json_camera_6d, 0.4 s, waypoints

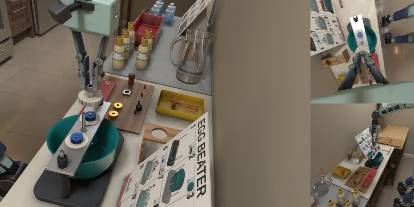R -141 -49 554, -15 80 59, -98 -22 4, 12. Base. Camera 1380, 15 -79 -59
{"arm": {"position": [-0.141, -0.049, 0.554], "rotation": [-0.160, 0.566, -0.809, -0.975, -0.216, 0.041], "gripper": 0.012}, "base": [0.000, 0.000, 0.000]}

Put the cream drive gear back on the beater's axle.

{"arm": {"position": [-0.153, -0.027, 0.540], "rotation": [-0.160, 0.566, -0.809, -0.975, -0.216, 0.042], "gripper": 0.000}, "base": [0.000, 0.000, 0.000]}
